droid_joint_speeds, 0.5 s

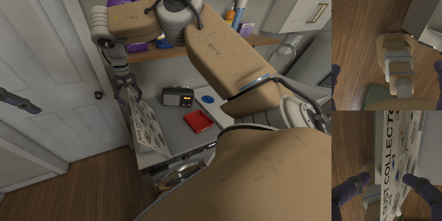R joints 122 10 -130 67 -71 41 -103, 485 -230 307, 0 -1 -100, -41 -91 0, 44, tips 0 -31 146, 0 30 147. L joints 156 -10 -146 73 -32 80 -87, 399 97 485, 0 0 -100, 0 -100 0, 126, tips 0 75 146, 0 -74 147. Torso joints 625. Base. Head -45 44. Camera 76 -58 648, 51 -51 -70, -71 -71 0

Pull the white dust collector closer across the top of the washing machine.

[0.00, 0.00, 0.00, 0.00, 0.00, 0.00, 0.00, 0.65, 0.000, 0.000, 0.000, 0.000, 0.000, 0.000, 0.00, 0.00, 0.00, 0.00, 0.00, 0.00, 0.00, 0.00, 0.000, 0.000, 0.000, 0.000, 0.000, 0.000, 0.000, -0.037, -0.073, 0.010, 0.00, 0.00]
